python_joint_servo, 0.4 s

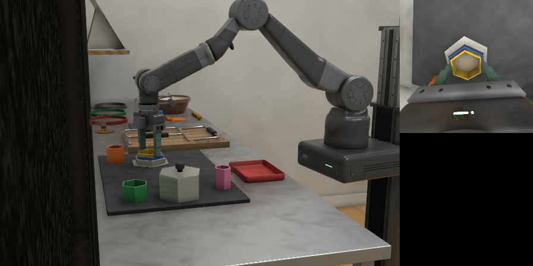R joints 10 61 54 0 64 -29, 696 -179 57, 0 0 -100, -32 95 0, 69. Torso joints 472. Camera 1124 1252 429, -38 -90 -21, -92 39 0
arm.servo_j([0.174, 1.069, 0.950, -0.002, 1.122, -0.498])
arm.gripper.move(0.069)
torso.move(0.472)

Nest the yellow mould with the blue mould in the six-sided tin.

arm.servo_j([0.176, 1.071, 0.949, 0.000, 1.122, -0.500])
arm.gripper.move(0.084)
